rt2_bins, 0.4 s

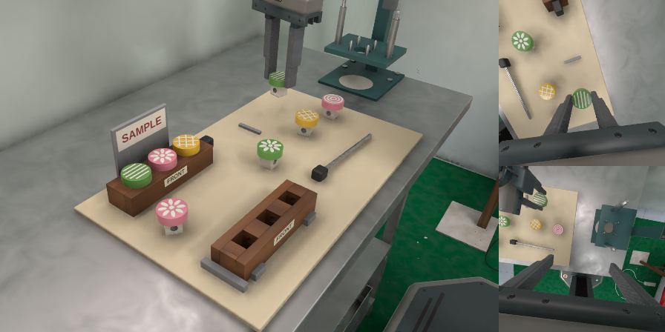R 437 71 244, 0 0 -100, 0 -100 0, 128. L 589 237 92, 0 0 -100, 98 -18 0, 42. Base. Camera 158 953 464, 46 -67 -58, -81 -59 4

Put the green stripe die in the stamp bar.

0 128 128 128 128 128 128 0 97 188 137 128 127 134 191 128 128 128
